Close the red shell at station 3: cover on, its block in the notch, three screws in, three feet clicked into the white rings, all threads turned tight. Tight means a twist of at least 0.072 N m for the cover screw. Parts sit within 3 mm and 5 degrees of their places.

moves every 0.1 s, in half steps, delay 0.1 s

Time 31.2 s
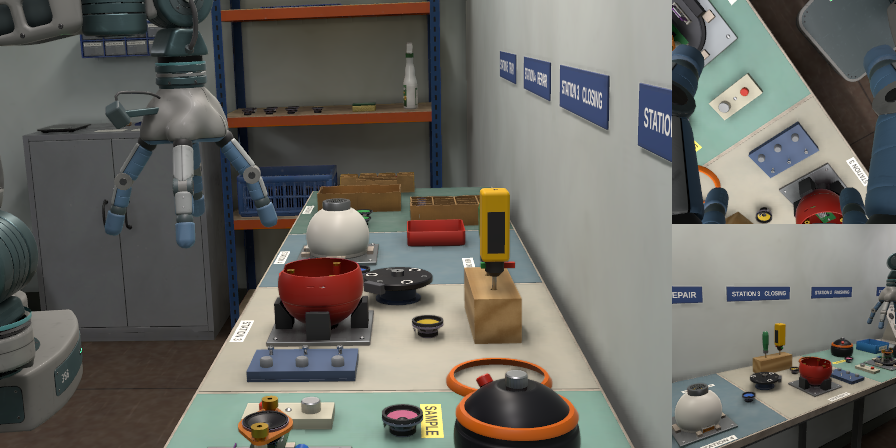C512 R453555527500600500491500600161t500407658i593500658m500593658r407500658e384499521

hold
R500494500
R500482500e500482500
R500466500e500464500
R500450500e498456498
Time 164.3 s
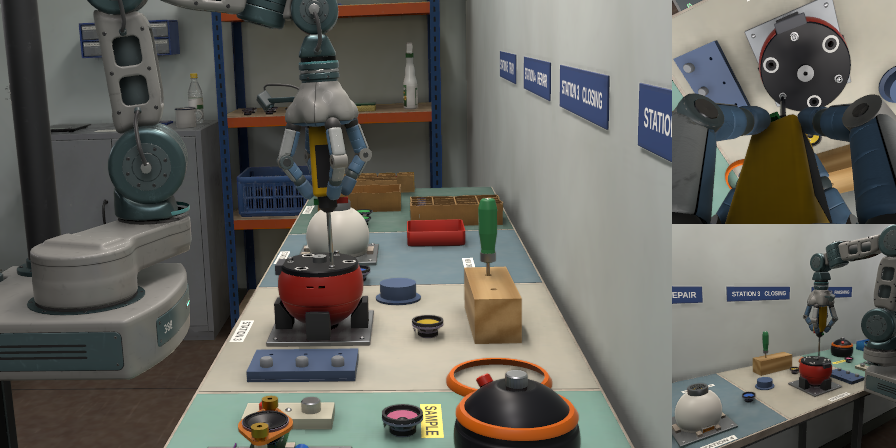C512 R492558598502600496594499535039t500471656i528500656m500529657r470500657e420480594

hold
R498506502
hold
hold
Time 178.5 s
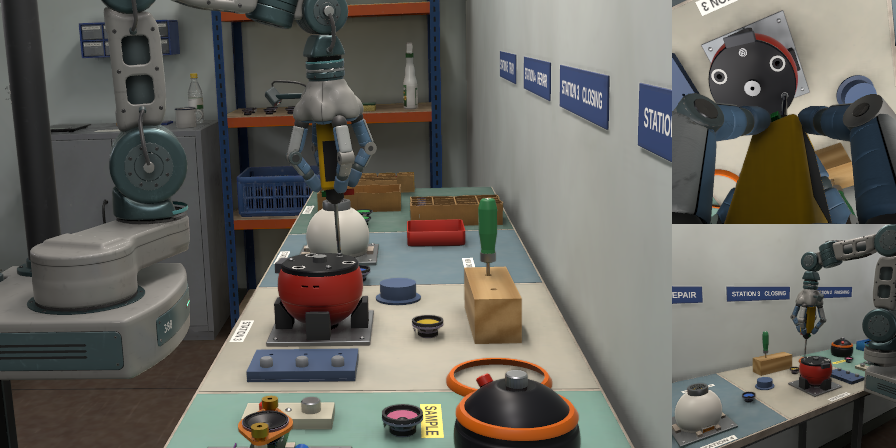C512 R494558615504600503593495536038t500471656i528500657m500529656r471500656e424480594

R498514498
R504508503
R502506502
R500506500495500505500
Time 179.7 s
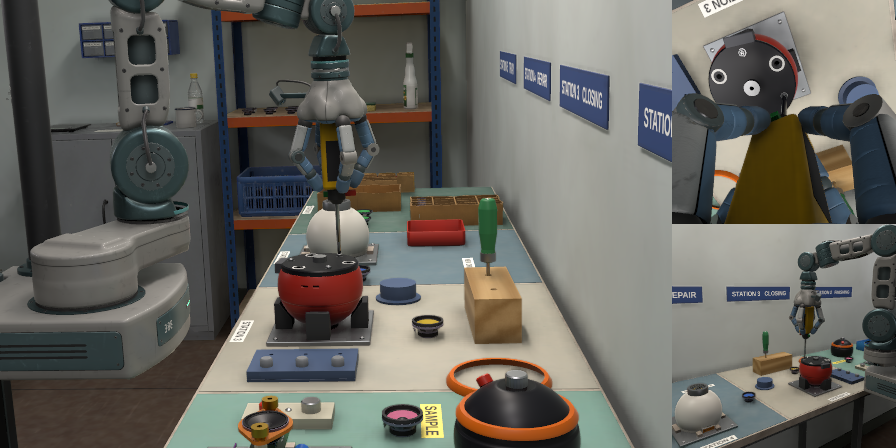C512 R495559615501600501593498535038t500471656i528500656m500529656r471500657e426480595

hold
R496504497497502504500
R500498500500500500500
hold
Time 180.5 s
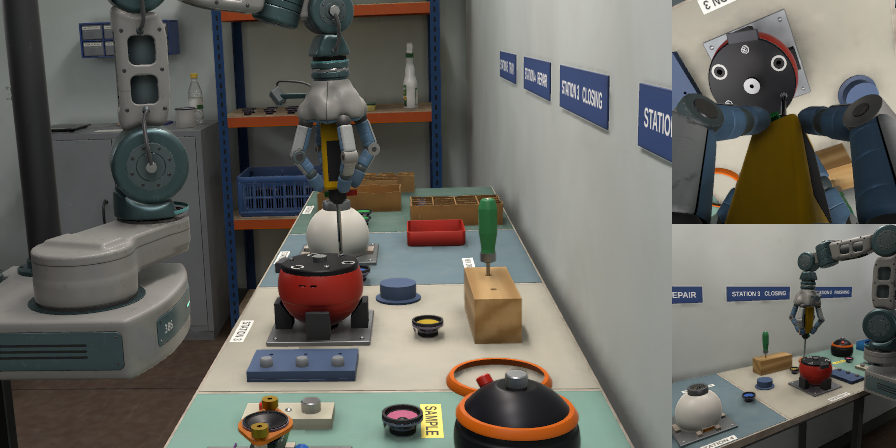C512 R495558615502600501593498536038t500471656i528500656m500529656r471500657e426480595

R500498498500498500500
R501496496500494500500
R500488498
R504478499
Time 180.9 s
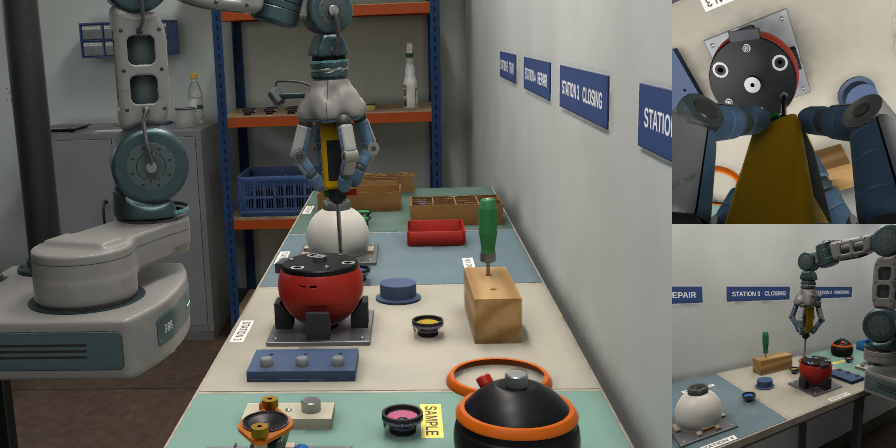C512 R495558615502600501592498538039t500471656i528500656m500529656r471500657e426480595

R519472494
R536470489
R561474482
R580482476
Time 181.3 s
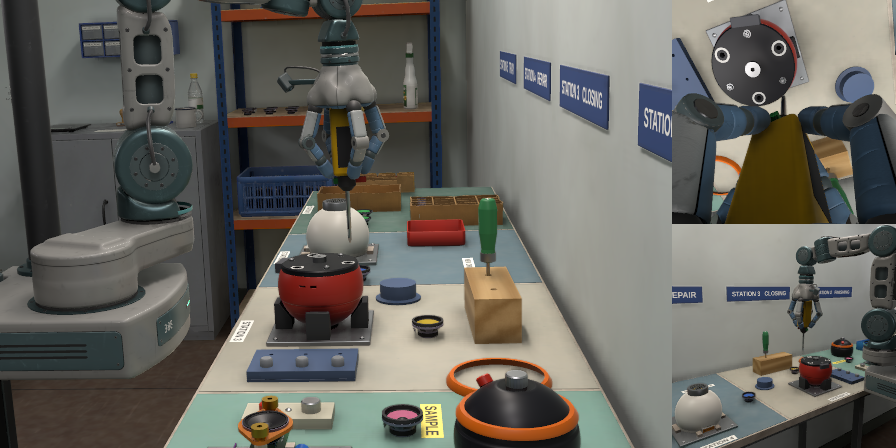C512 R501552613502600501592498538039t500471656i528500656m500529656r471500657e429480594

R594490472500502502500
R599496469
R601502469
R601508471500502500500
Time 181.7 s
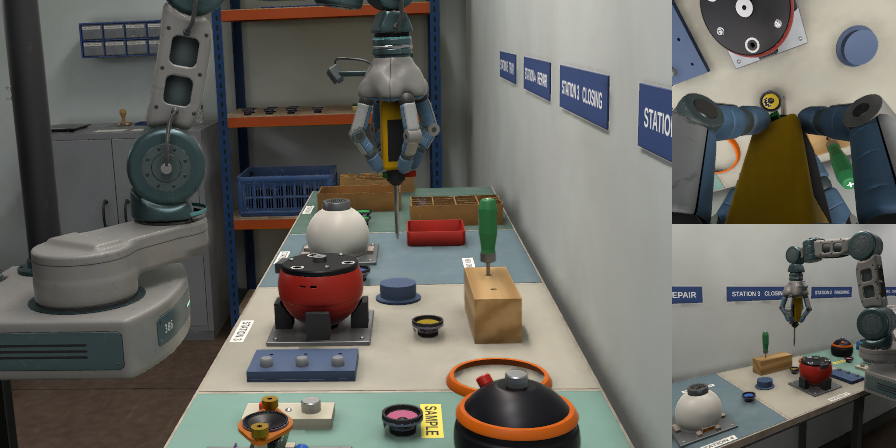C512 R521551607500600500593499538038t500471656i528500656m500529656r471500657e448482594

R601514471
R599520471
R592528472500502498500
R582536475
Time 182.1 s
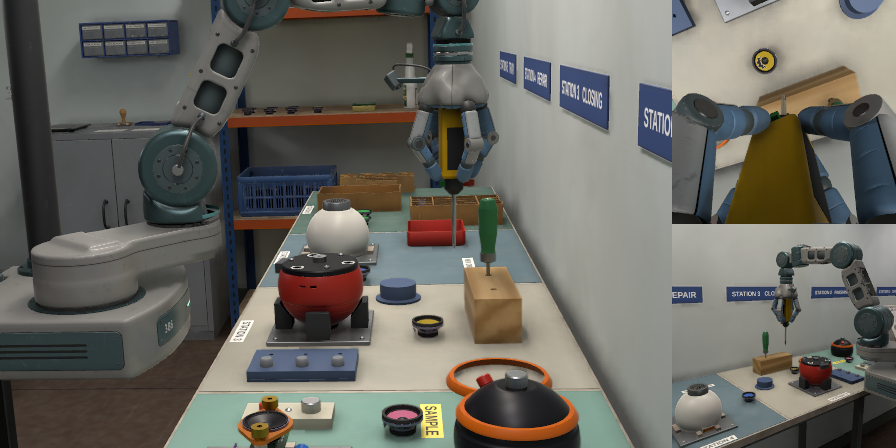C512 R545555600500600500593500536038t500471656i528500656m500529656r471500657e474490590

R561544482
R540546489
R519538496500502498500e518518504
R504528499
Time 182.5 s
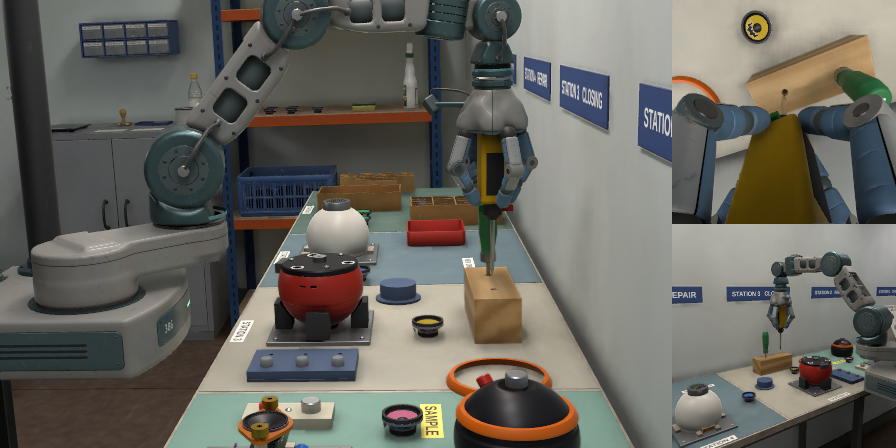C512 R555564597500600500593500536038t500471656i528500656m500529656r471500657e483495588

R500512500
R498502500
hold
hold
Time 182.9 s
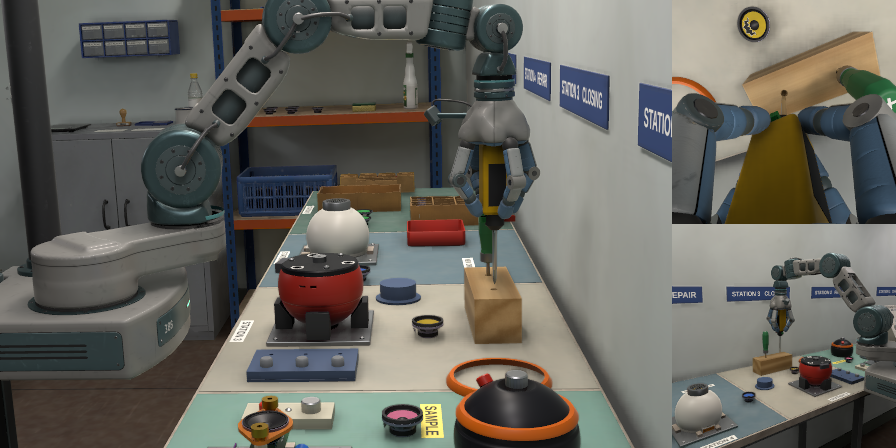C512 R555567597500600500594500535038t500471656i528500656m500529656r471500657e483496589

R500502500
R500508500
R498516500
R498520500
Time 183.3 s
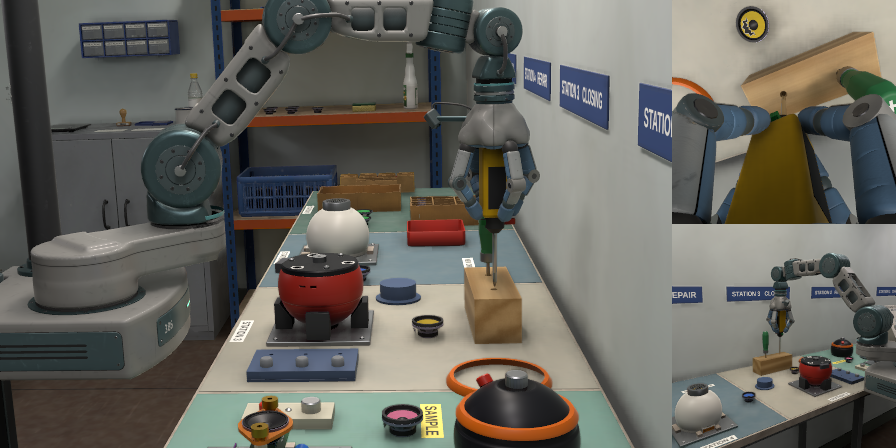C512 R555569597500600500594500535038t500471656i528500656m500529656r471500657e484496589

R500528500
R500536500
R500540500
R498540500500498500500
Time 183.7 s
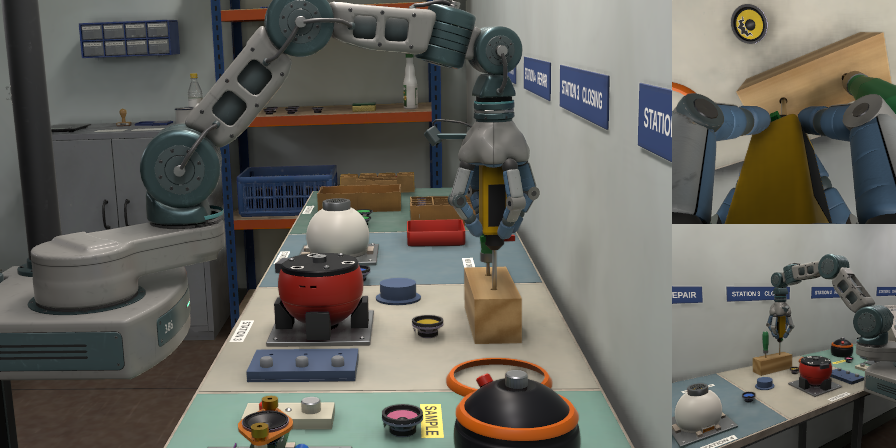C512 R555576597500600500594500535038t500471656i528500656m500529656r471500657e484497589

R498536500
R500530500
R500520500
R498512500
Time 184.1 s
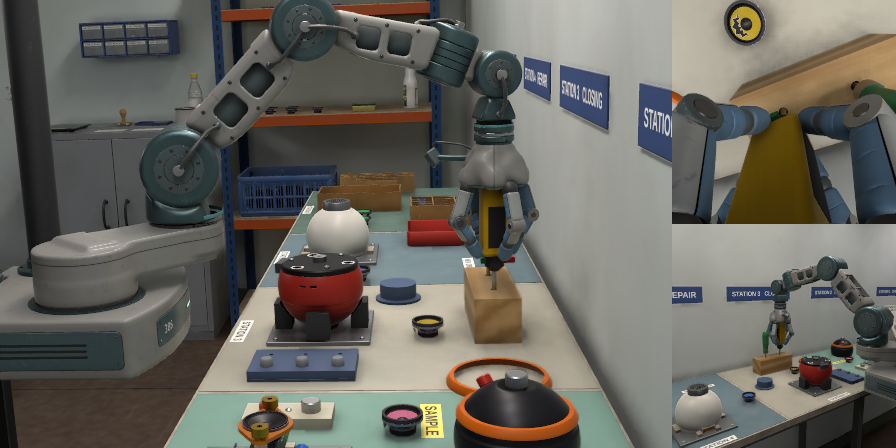C512 R555584597500600500593500536038t500471656i528500656m500529656r471500657e486499590

R498504500
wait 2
R500500500t500516493i477500489m500477489r524500489
Rt500501500i501500500m500501500r499500500
Rt500498500i502500500m500502500r498500500
Rt500496500i504500500m500504500r496500500
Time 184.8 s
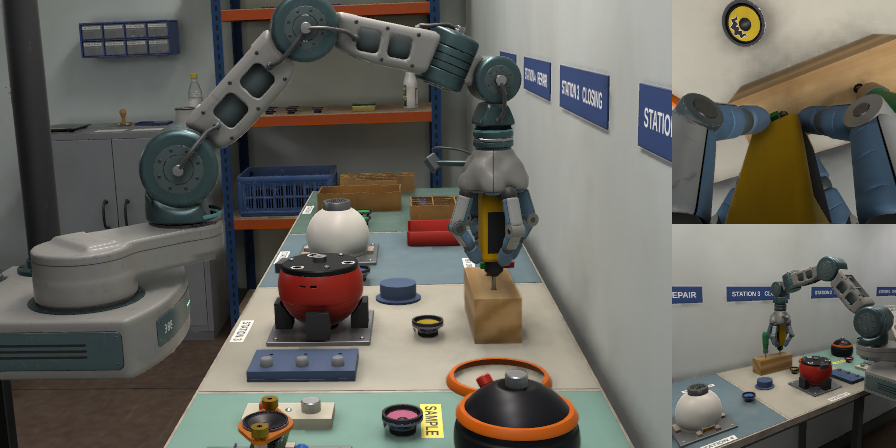C512 R555585597500600500593500536040t500470657i529500657m500530657r470500657e486499590

Rt500494500i506500500m500506500r495500500
Rt500493500i507500500m500506500r494500500
Rt500496500i505500500r496500500
hold
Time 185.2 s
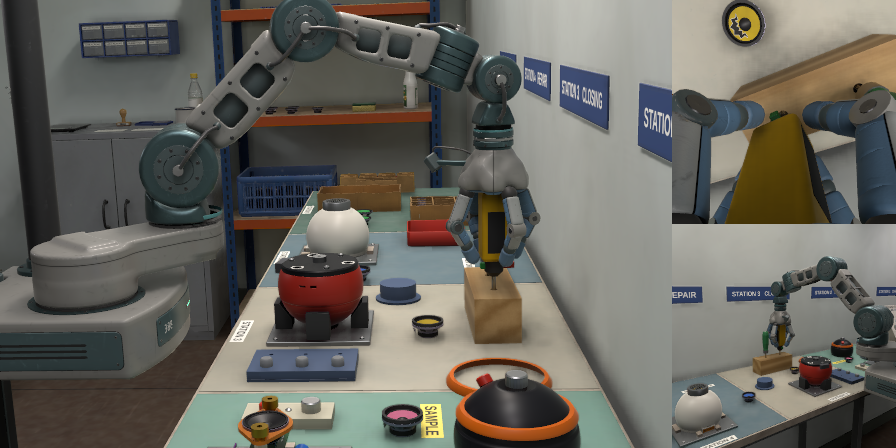C512 R555585597500600500593500536053t500464657i535500657m500536657r464500657e486499590

R500492498t500500501
R500478498
R500460500
R500444500
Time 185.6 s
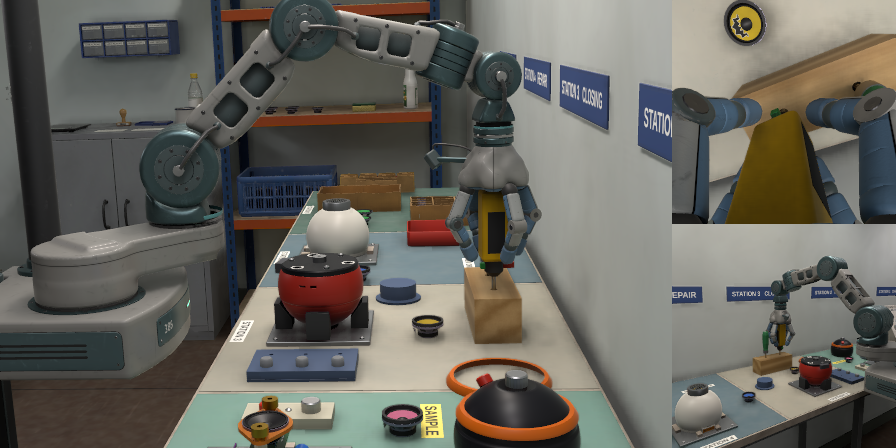C512 R555582597500600500593500536057t500462658i538500657m500538657r462500657e485498589

R500430500
R500418500
R500416500
R500424500
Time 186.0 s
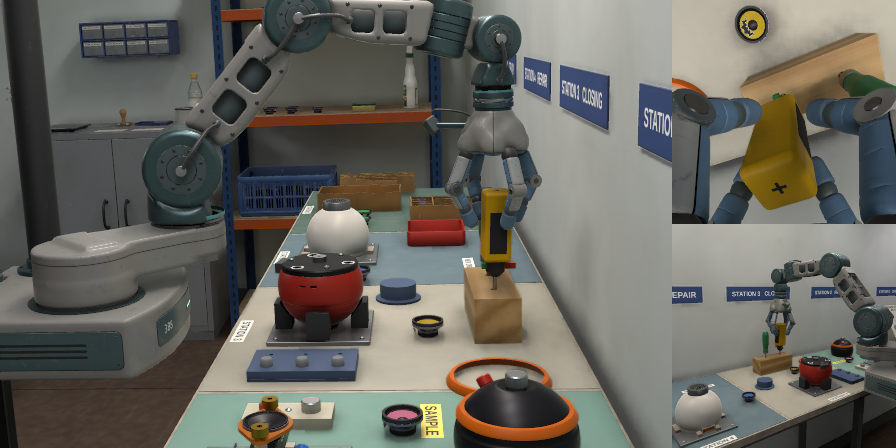C512 R555568597500600500593500536057t500462658i538500657m500538657r462500657e483496588

R496440497
R491458493e494498501
R491474493
R494488497
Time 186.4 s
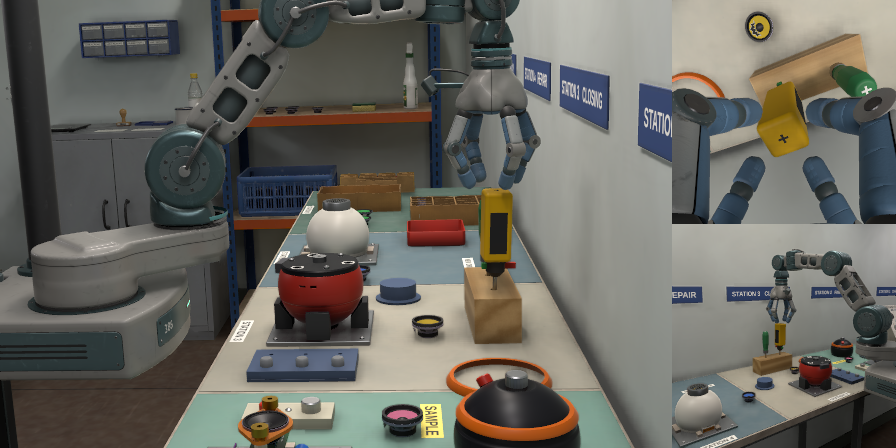C512 R554554596500600500593500536057t500462658i538500657m500538657r462500657e482494588

hold
hold
R500500500
R498492498t500512500i489500501m500489501r511500501
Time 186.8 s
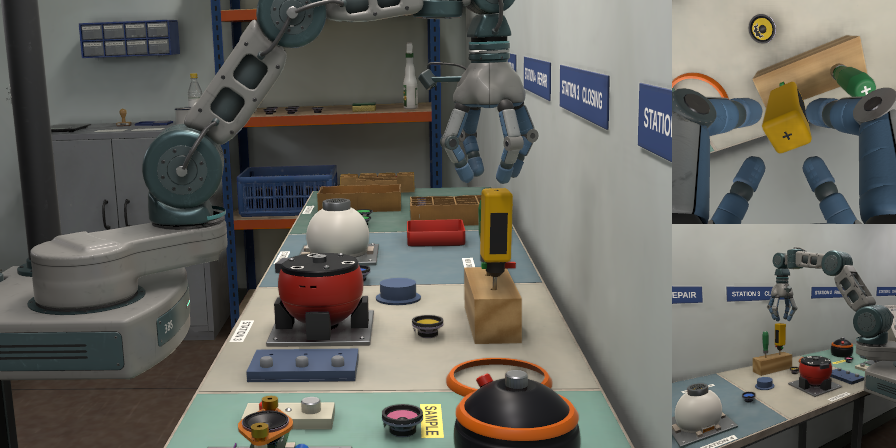C512 R553553596500600500593500536057t500462658i538500657m500538657r462500657e482494588

R493480493
R480476485t500511499i488500500m500489500r512500500
R461486473t500505500i494500500
R444502462t500503499i495500498m500495498r505500498e441476504
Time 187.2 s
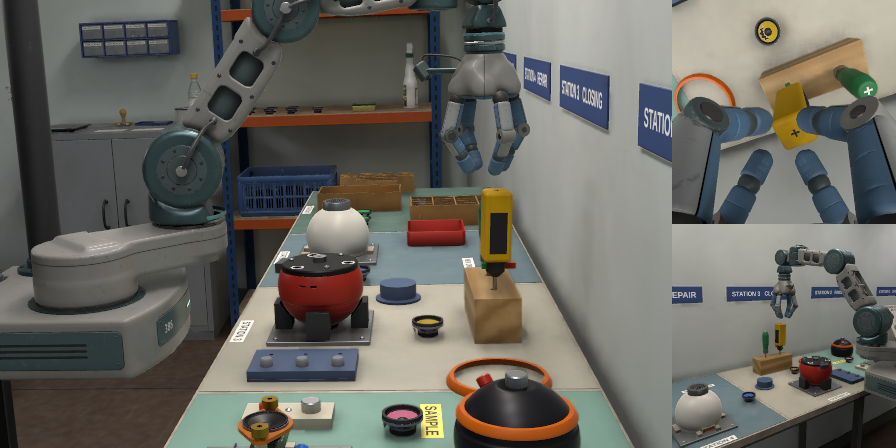C512 R549550593500600500593500536032t500475657i526500658m500526657r475500658e477491586

R434520453t500510496i486500494m500485494r514500494
R428536452t500501500i499500500m500499500r501500500
R426544448
R428550448t500495502m500506503r494500503
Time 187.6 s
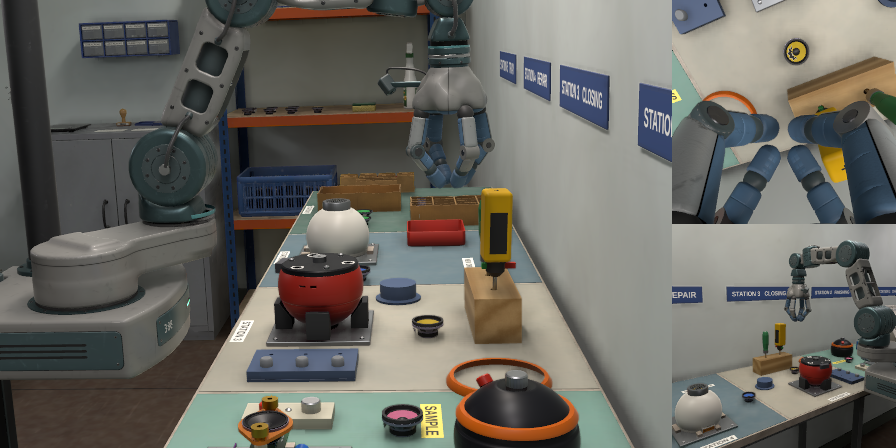C512 R534557582501600501593499536024t500478657i521500656m500521656r479500656e462485586

R430554450
R432556453
R434558453498502502500
R433562455
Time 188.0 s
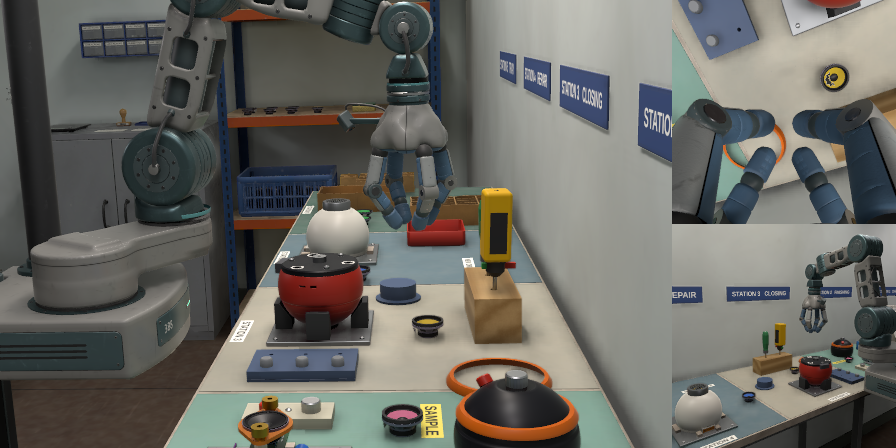C512 R519569572501600500593499536029t500476657i523500657m500524657r477500657e451482586

R435564455
R439566456
R441566458
R446566463
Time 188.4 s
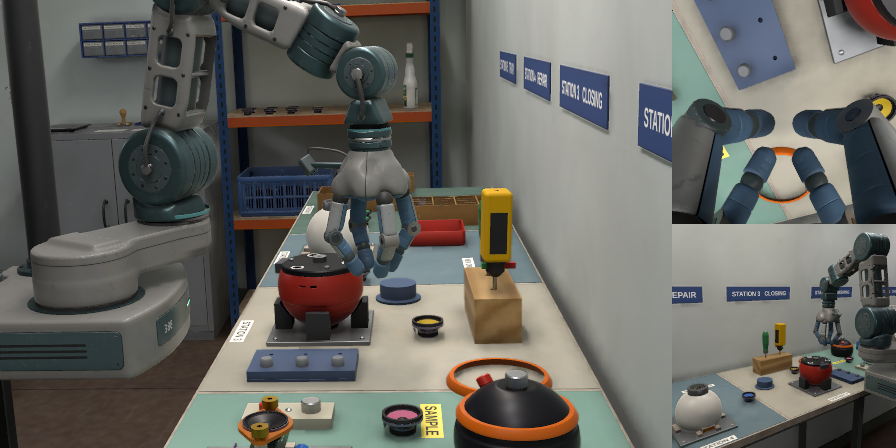C512 R505584563500600500594500535029t500476657i524500657m500524657r477500657e447481585

R452564467
R461562473
R471558478
R480554485500500500500
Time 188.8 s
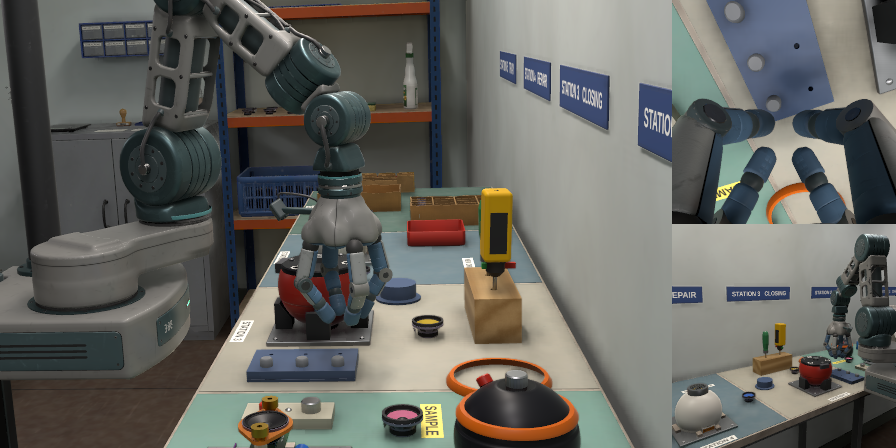C512 R496597557500600500594500535029t500476657i524500657m500524657r477500657e450482581

R489550492e526514483
R496542497e524518489
R498534500
R500526500
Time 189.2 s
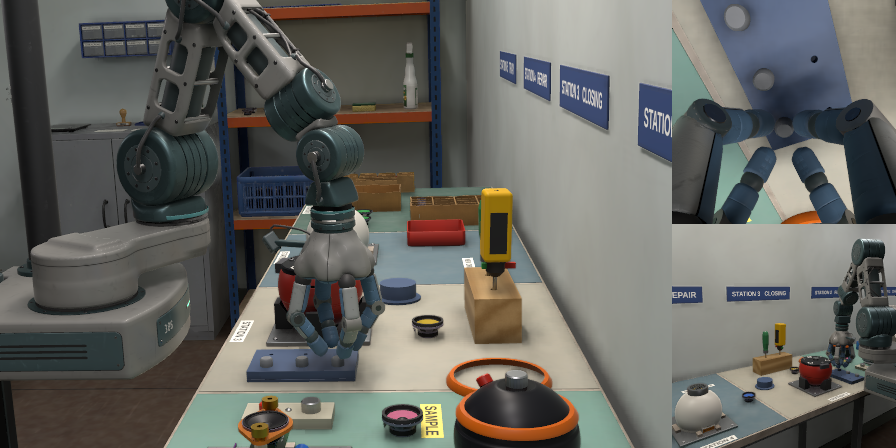C512 R495607556500600500593500536029t500476657i524500657m500524657r477500657e456485577

R500518500
R500510500
hold
hold
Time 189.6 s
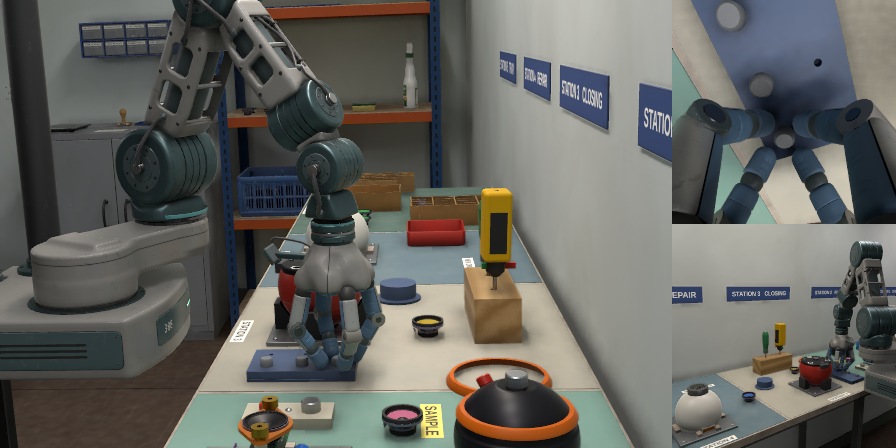C512 R495610555500600500593500536029t500476657i524500657m500524657r477500657e458486576

hold
R498504500
R498506502
R500500500
Rr499500500
hold
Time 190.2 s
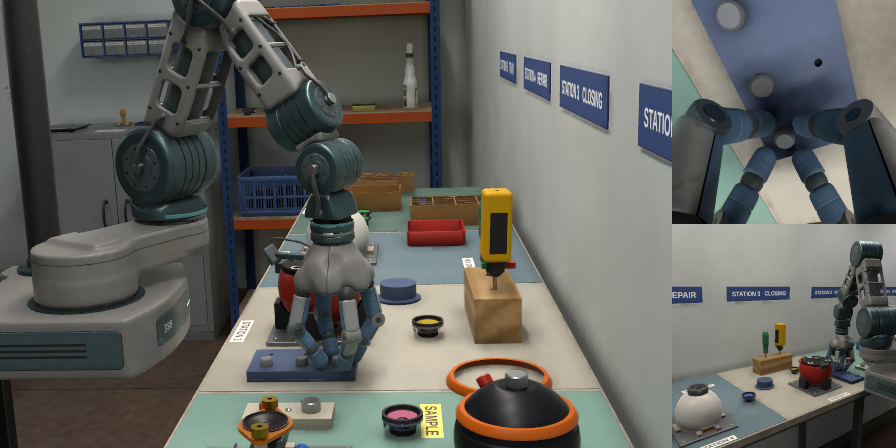C512 R495610556500600500593500536029t500476657i524500657m500524657r477500657e458486576

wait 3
Rt500504500i495500500m500495500r505500500
hold
Rt500505500m500495500r505500500
Rt500505500i495500500m500495500r505500500
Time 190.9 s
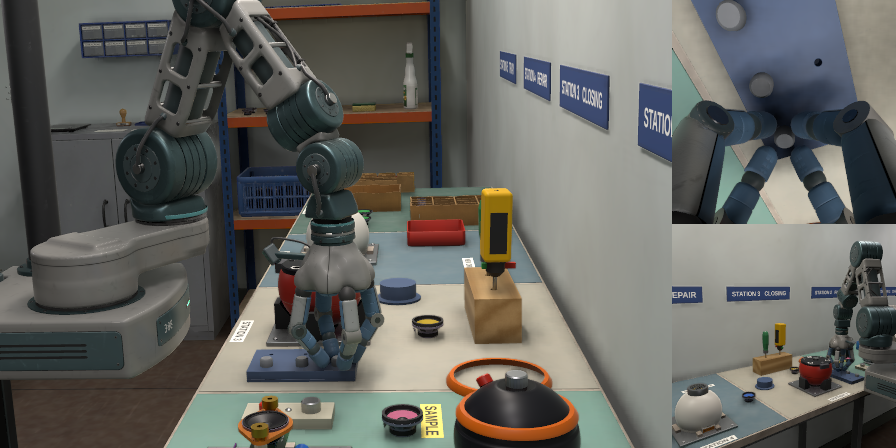C512 R495610555500600500593500536023t500479657i521500657m500521657r479500657e458486576

Rt500505500i495500500m500495500r505500500
Rt500505500i495500500m500495500r505500500
Rt500501500i499500500m500499500r501500500
Rt500503498i495500497m500495497r505500497
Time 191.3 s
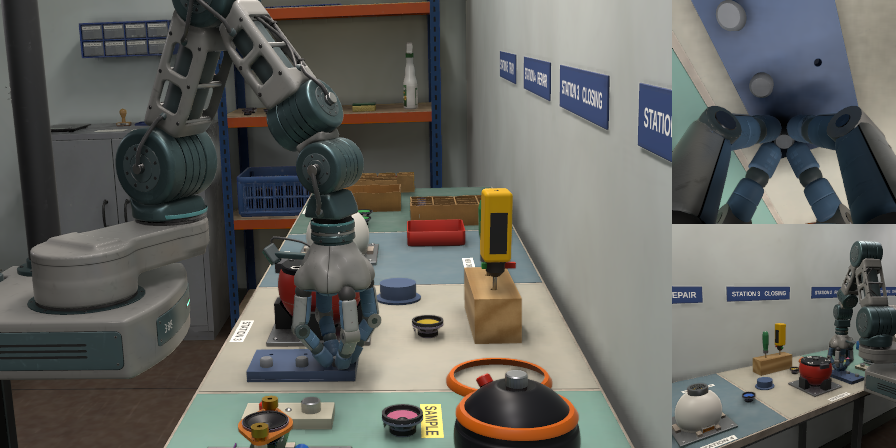C512 R495609555500600500593500536014t500483658i517500658m500517658r483500658e458486577

Rt500506496i490500494m500490494r510500494
Rt500508495i487500493m500487493r512500493
R500498500m500488494
R500486500t500507497r511500495
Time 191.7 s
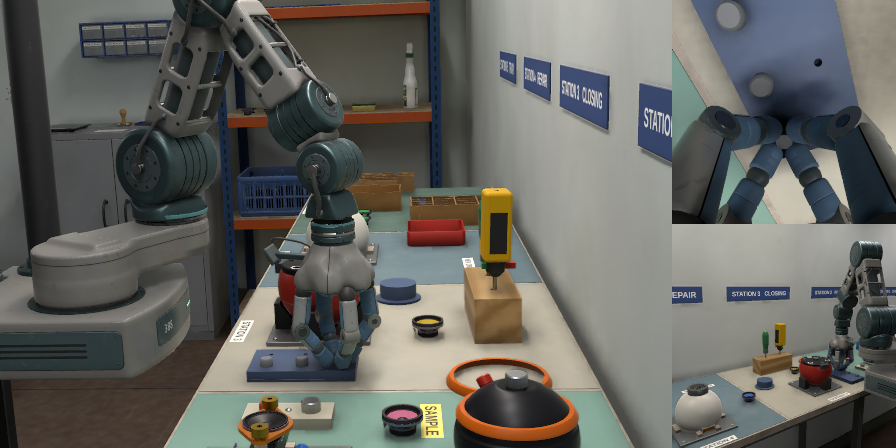C512 R495610555500600500593500536012t500484657i516500657m500516657r485500657e458486576

R500472500
R500456502
R501442508
R503430525
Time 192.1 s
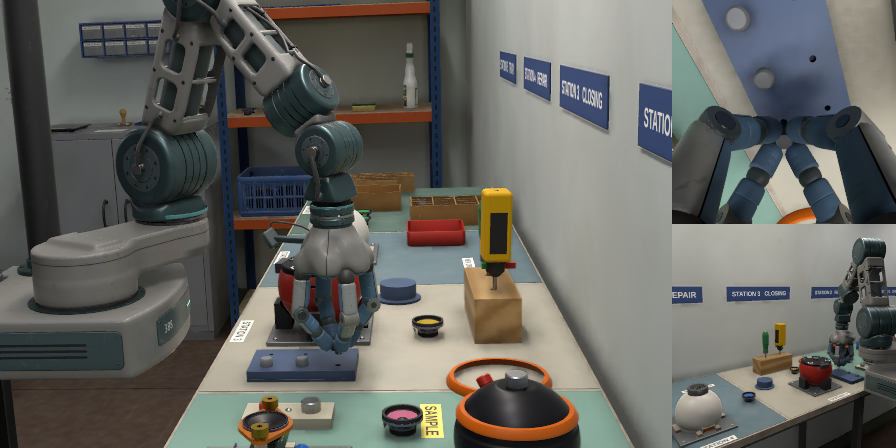C512 R495600556500600500594500535012t500484657i516500657m500516657r485500657e451483581

R504424543
R504428563
R506434577
R507444588
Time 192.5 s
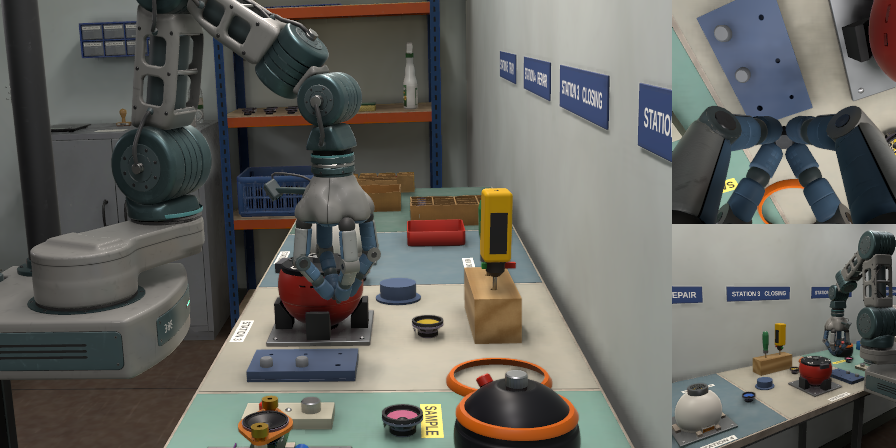C512 R496585569500600499594500535012t500484657i516500657m500516657r485500657e438480589

R508452592
R508462596
R507472598
R508486592
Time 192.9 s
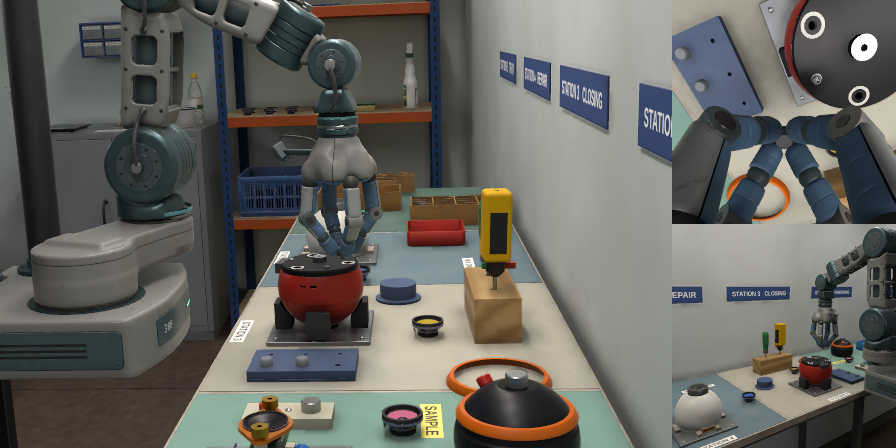C512 R497577587500600499594500535012t500484657i516500657m500516657r485500657e433480593

R507500582
R506518561
R503530539
R502530518
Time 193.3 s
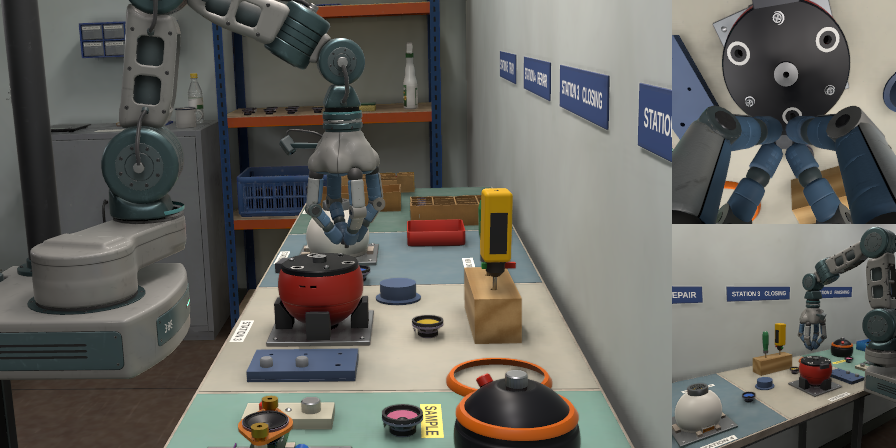C512 R499578603500600499594500535012t500484657i516500657m500516657r485500657e434481596

R501524504
R500514500
hold
hold
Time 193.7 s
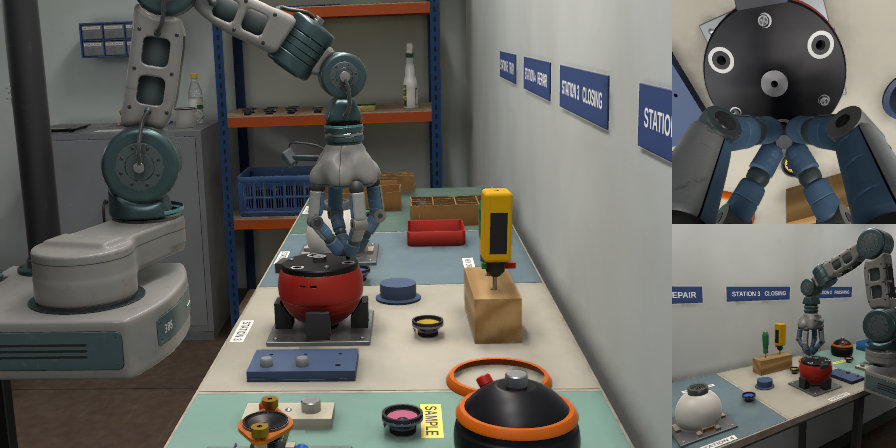C512 R499582604500600500594500535012t500484657i516500657m500516657r485500657e437481597

R500500498
R500504498
R500508498
R500510498
R500510500
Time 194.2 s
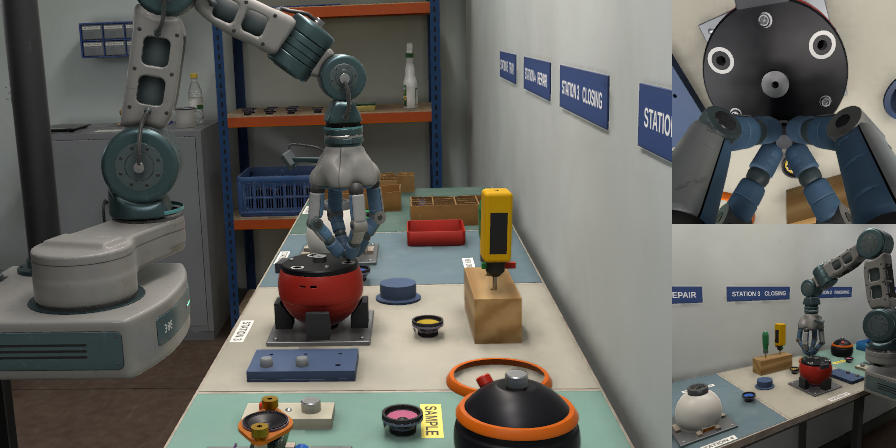C512 R499583604500600500594500535012t500484657i516500657m500516657r485500657e437481597

R500508500
R500506500
hold
hold
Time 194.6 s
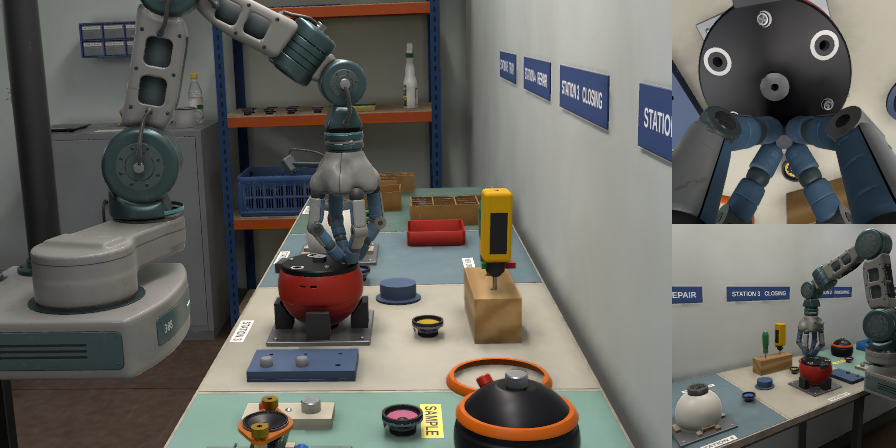C512 R499585604500600500594500535012t500484657i516500657m500515657r485500657e438482597

R496502501t500510495i484500491m501484491r515500491
R492502501t500519489i471500481m500471481r528500481
R490504503t500527481i459500467m500459467r540500467
R488506502t500527481r540500467
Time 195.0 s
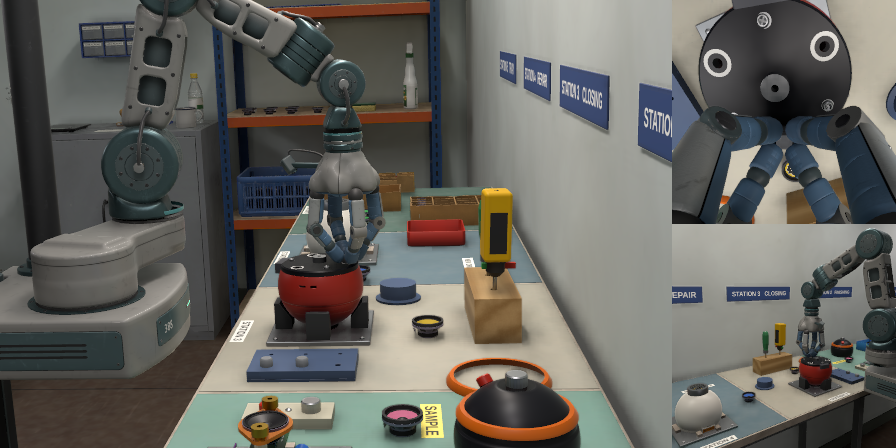C512 R499585604501600500594499535010t500486656i515500656m500515657r486500656e437481597

R485510504t500523485i463500472m500462471r537500472
R483516504t500519488i468500477m500467476r532500477
R481518504t500516491i473500482m500471481r528500482
R479520505t500513493i478500486m500477485r523500486
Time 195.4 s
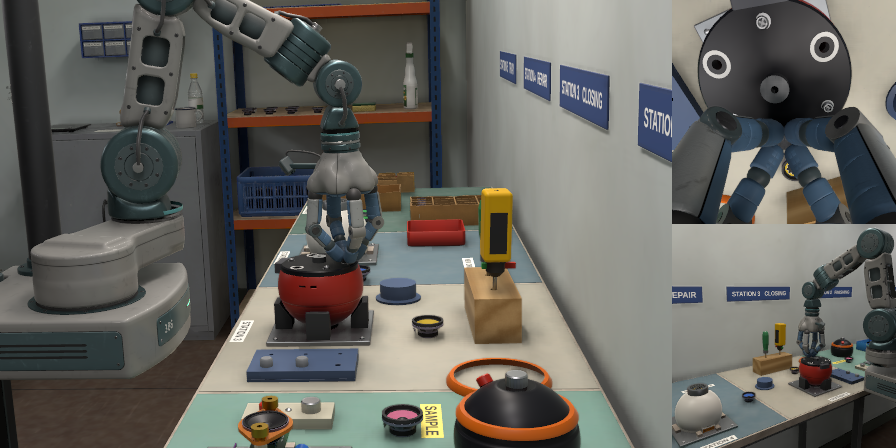C512 R498585604502600500594498535009t500487655i514500656m500515657r486500656e437481597

R479520505t500510495i483500490m500482489r517500490
Rt500506497i489500494m500487493r512500494
R483514504
R490506503
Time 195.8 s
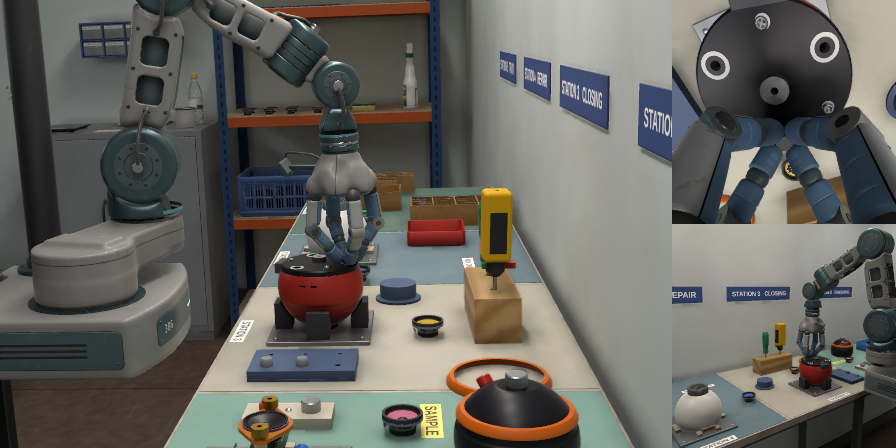C512 R498586604503600500594497535011t500486656i515500656m500516657r484500656e436481597

R496500499i488500494
R500496498
R502496498t500506498i489500495m500488495r511500495
Rt500503499i494500497m500494498r506500498
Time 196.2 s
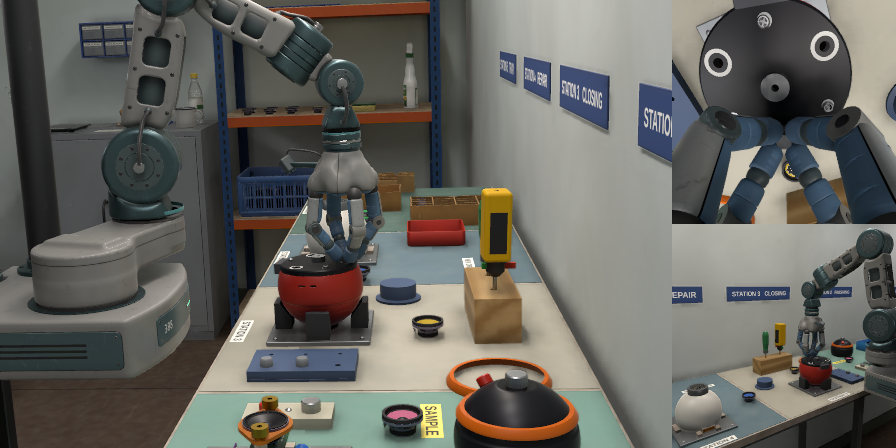C512 R498585604500600500593500536011t500485656i515500657m500515657r485500656e437481597

hold
hold
hold
R500482498t500502499i496500498m500497498r503500498
R499466496t500501500i499500500m500500499r500500499
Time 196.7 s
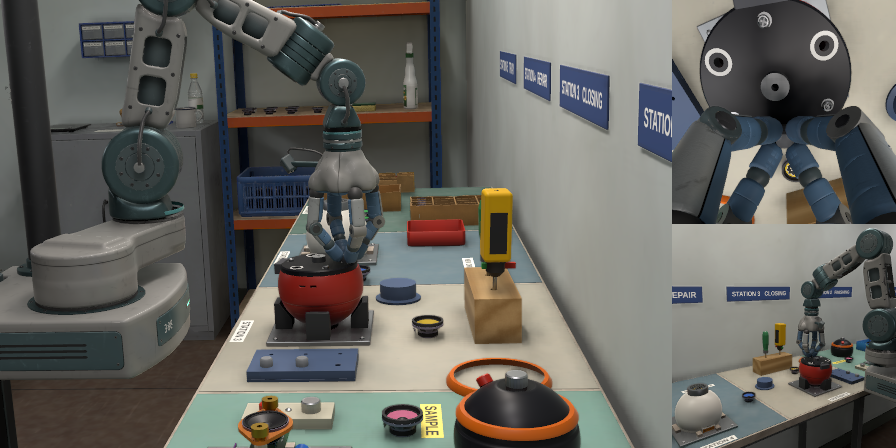C512 R498584604500600500593500535012t500485657i516500657m500516657r485500657e437481597

R494458481t500498500i502500500m500502500r498500500
R487460460t500494500i506500500m500507500r493500500
R477478430t500492501i508500501m500508501r492500501
R470498409
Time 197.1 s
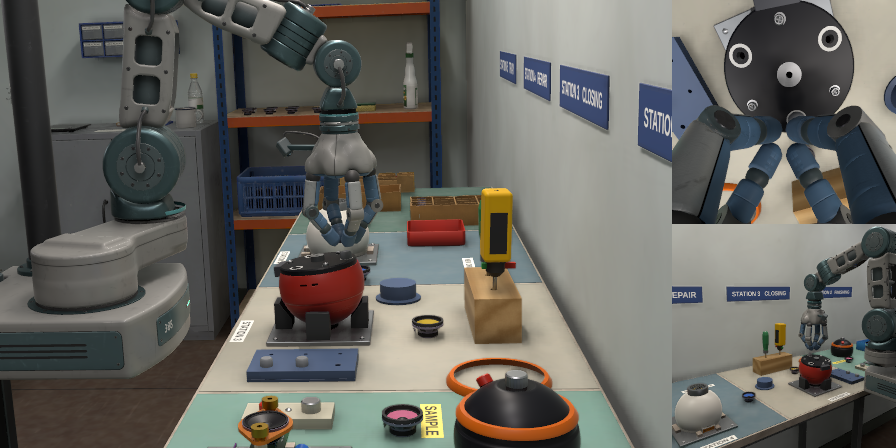C512 R497576598501600500593499536019t500481657i518500657m500519657r481500657e430480595

R467514401
R467524401t500498500i502500500
R467534401r499500500
R468542405
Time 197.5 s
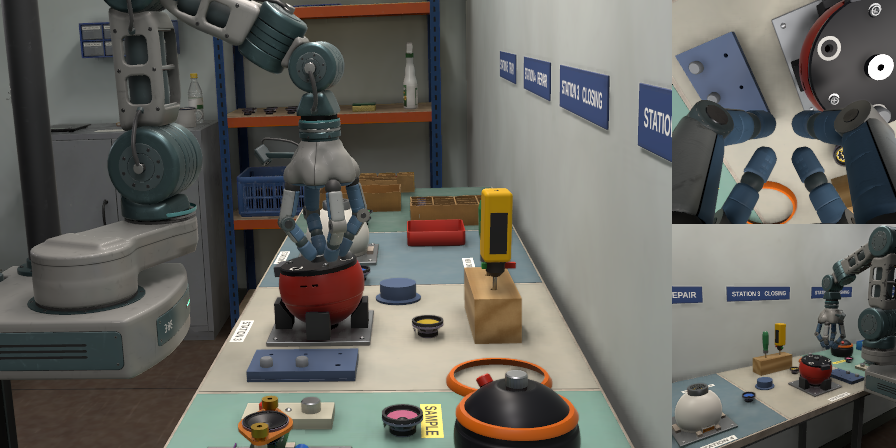C512 R489580577501600500593499536028t500477657i523500658m500523657r477500657e428480593

R473554418
R477562432
R482566451e548506472
R488566466
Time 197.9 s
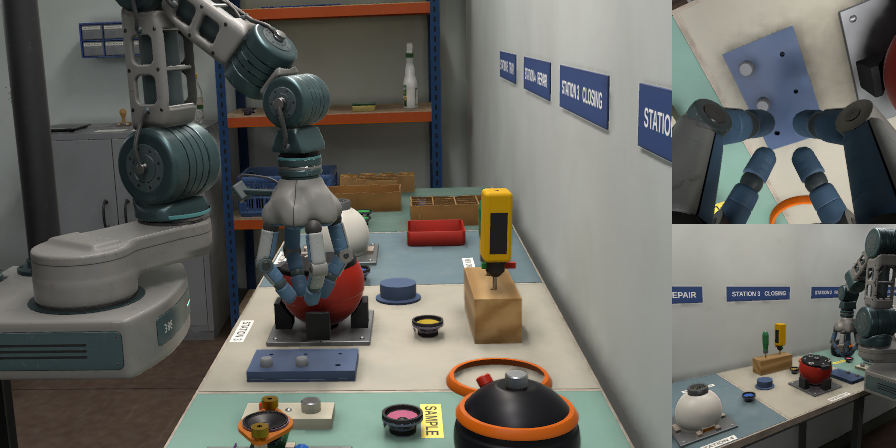C512 R484590561500600501593500536029t500476657i524500657m500524657r476500657e435480589

R494560483
R499554492
R500546498
R498536500
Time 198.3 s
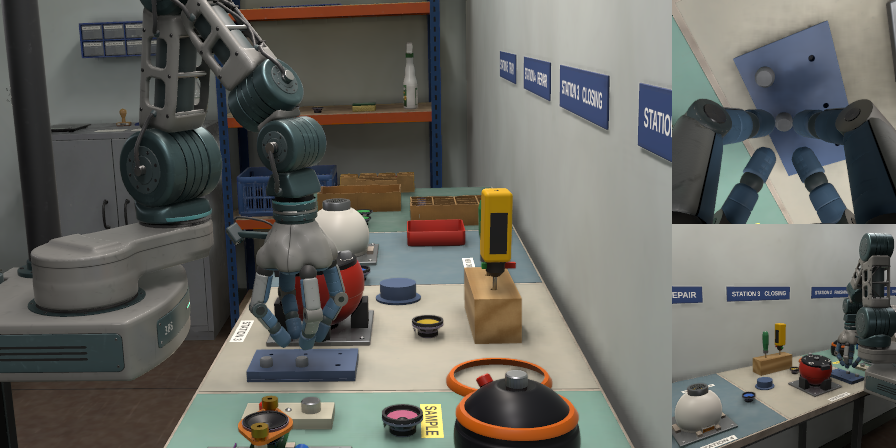C512 R482604556500600500593500536029t500476657i524500657m500524657r476500657e445482582

R500524500
R500516500
R500508500
hold
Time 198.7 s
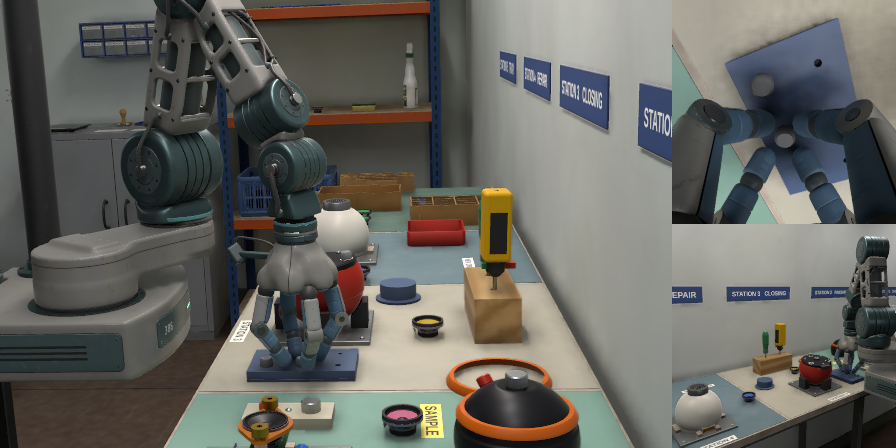C512 R482610556500600500593500536029t500476657i524500657m500523657r476500657e451483578

hold
Rt500505500i495500500m500495500r505500500
hold
Rt500505500i495500500m500495500
Rt500505500i495500500m500495500r505500500
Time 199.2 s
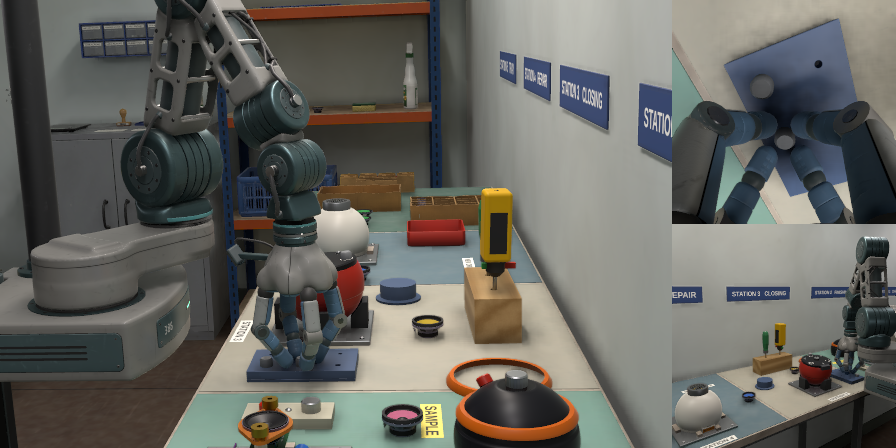C512 R482610556500600500593500536022t500480657i520500657m500520657r479500657e451483578

Rt500505500i495500500m500495500r505500500
Rt500505500i495500500m500495500r505500500
Rt500501499i498500499m500498499r501500499
Rt500504497i494500496m500493496r506500496
